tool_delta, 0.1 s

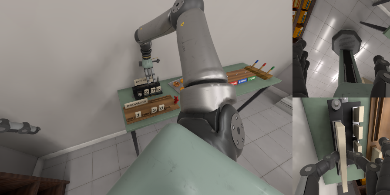R 13 442 642, 7 99 -10, 33 -12 -94, 5, tips 0 -10 143, 23 78 145, 0 13 146, -23 77 145. L -334 228 54, 0 100 0, 67 0 74, 126, tips 0 76 145, 23 -74 147, 0 -74 147, -23 -74 147. Base. Head -48 46. Camera 578, 0 72 69, 100 0 0

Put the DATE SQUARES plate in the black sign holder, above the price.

R499499505500499499495t500522488i500500500m500465479r500501500 L500500500500500500500 B500500500 E501500
